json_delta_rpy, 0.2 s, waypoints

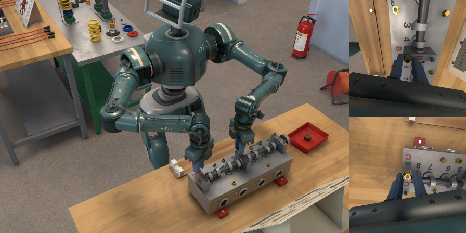R 493 -185 180, 0 0 -100, -33 94 0, 22. L 493 3 179, 0 0 -100, 98 -19 0, 21. Base. Camera 1218 -687 1162, -67 37 -64, 50 87 -2

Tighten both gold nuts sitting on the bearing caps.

{"right": {"position": {"x": -0.2, "y": -0.1, "z": -0.3}, "grip": 0.01}, "left": {"position": {"x": -0.2, "y": 0.0, "z": 0.0}, "rotation": {"roll": 0.1, "pitch": -0.2, "yaw": 0.0}, "grip": 0.02}}
